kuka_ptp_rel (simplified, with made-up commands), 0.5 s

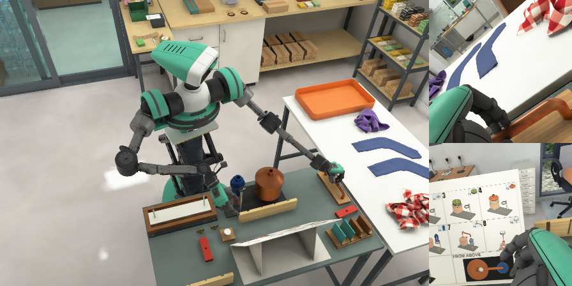R joints 80 49 -88 114 -155 55 -51, 574 -57 190, 33 62 -71, 88 -48 -1, 43, tips 15 7 125, 14 86 125, 6 43 74, -10 40 66, -22 39 60. L joints 52 29 -20 50 -11 -79 77, 618 529 60, 4 17 -98, -20 -96 -17, 11, tips 15 -33 124, 24 -59 126, 6 -59 125, -10 -42 56, -22 -42 51. Torso joints 254. Base. Camera 1293 -584 1466, -61 35 -71, 49 87 1

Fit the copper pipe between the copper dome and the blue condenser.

R: PTP_REL {A1 -0.87, A2 1.44, A3 -0.10, A4 -1.38, A5 1.18, A6 -3.99, A7 -3.51}
R: GRIP(43.2)
R: SET_thumb({thumb_x 0.0, thumb_y 1.4, thumb_z 0.0})
R: SET_index({index_x 0.5, index_y -2.1, index_z 0.0})
L: PTP_REL {A1 0.02, A2 0.59, A3 0.42, A4 2.37, A5 0.33, A6 -1.99, A7 -1.08}
L: GRIP(0.0)
